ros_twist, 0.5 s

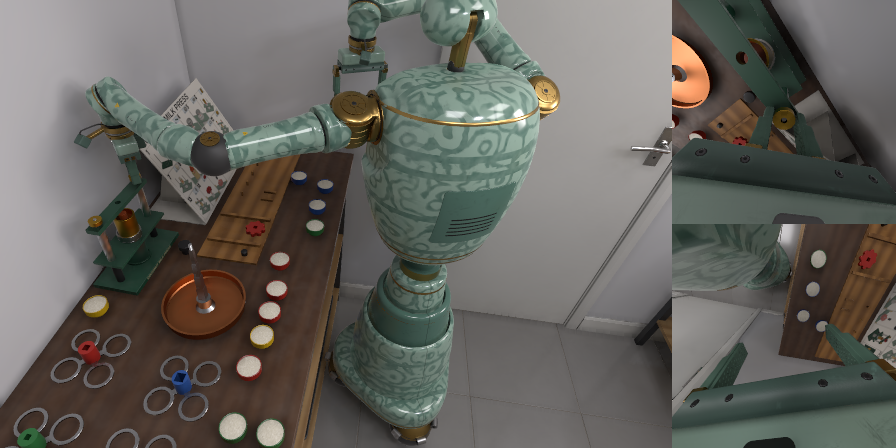R 236 158 374, 0 -1 -100, 0 100 -1, 110. L 209 755 226, 0 0 -100, 96 27 0, 29. Base. Camera -792 538 892, 71 -23 -67, -28 -96 4

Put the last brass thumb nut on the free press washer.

right_twist: {linear: {x: 0.000, y: 0.000, z: 0.000}, angular: {x: 0.00, y: 0.00, z: 0.00}}
right_gripper: {position: 0.110}
left_twist: {linear: {x: 0.001, y: -0.002, z: 0.000}, angular: {x: 0.00, y: 0.01, z: 0.00}}
left_gripper: {position: 0.042}
cmd_vel: {linear: {x: 0.000, y: 0.000}, angular: {z: 0.000}}
